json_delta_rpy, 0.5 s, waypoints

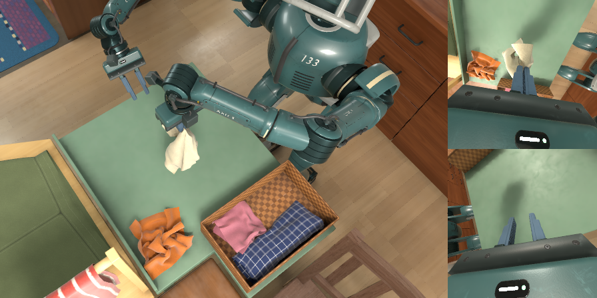R 481 -228 118, 1 68 -73, 96 -20 -18, 29. L 482 -1 262, 0 -7 -100, -100 -1 0, 2. Base. Camera 734 437 1212, -28 -31 -91, -79 61 4

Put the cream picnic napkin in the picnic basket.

{"right": {"position": {"x": -2.2, "y": 1.3, "z": -0.3}, "rotation": {"roll": 1.8, "pitch": -3.4, "yaw": 3.9}}, "left": {"position": {"x": 5.5, "y": -14.7, "z": -12.0}, "rotation": {"roll": -0.3, "pitch": 0.0, "yaw": 0.0}, "grip": 0.00}}
